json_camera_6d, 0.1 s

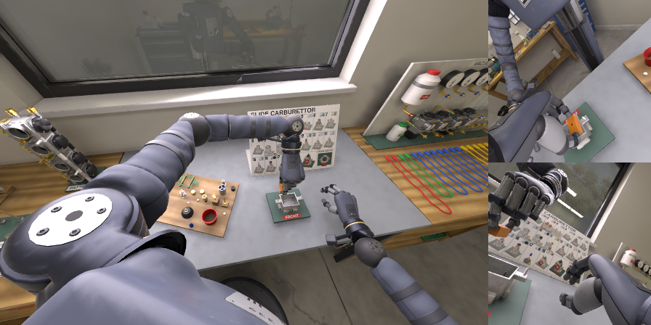R 315 132 635, -13 -5 99, 8 -100 -4, 23, tips 15 28 125, 24 66 125, 6 65 125, -10 40 66, -21 40 59. L 144 90 607, -1 67 74, -3 -74 67, 17, tips 15 -25 124, 15 -69 125, 6 -45 63, -10 -42 56, -22 -42 51. Base. Head 32 48. Camera 632, 0 -67 -74
{"right": {"position": [0.315, 0.132, 0.635], "rotation": [-0.988, -0.072, -0.138, 0.078, -0.996, -0.044], "gripper": 0.023, "thumb": [0.015, 0.028, 0.125], "index": [0.024, 0.066, 0.125], "middle": [0.006, 0.065, 0.125], "ring": [-0.010, 0.040, 0.066], "little": [-0.021, 0.040, 0.059]}, "left": {"position": [0.144, 0.090, 0.607], "rotation": [-1.000, 0.015, -0.022, -0.026, -0.742, 0.670], "gripper": 0.017, "thumb": [0.015, -0.025, 0.124], "index": [0.015, -0.069, 0.125], "middle": [0.006, -0.045, 0.063], "ring": [-0.010, -0.042, 0.056], "little": [-0.022, -0.042, 0.051]}, "base": [0.000, 0.000, 0.000], "head": [0.566, 0.838]}

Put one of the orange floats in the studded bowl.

{"right": {"position": [0.315, 0.132, 0.635], "rotation": [-0.988, -0.071, -0.138, 0.078, -0.996, -0.045], "gripper": 0.023, "thumb": [0.015, 0.028, 0.125], "index": [0.024, 0.066, 0.125], "middle": [0.006, 0.066, 0.125], "ring": [-0.010, 0.040, 0.066], "little": [-0.021, 0.040, 0.059]}, "left": {"position": [0.183, 0.098, 0.601], "rotation": [-0.989, 0.111, -0.097, -0.148, -0.734, 0.663], "gripper": 0.002, "thumb": [0.015, -0.033, 0.122], "index": [0.016, -0.061, 0.124], "middle": [0.006, -0.045, 0.062], "ring": [-0.011, -0.042, 0.056], "little": [-0.022, -0.042, 0.051]}, "base": [0.000, 0.000, 0.000], "head": [0.565, 0.838]}
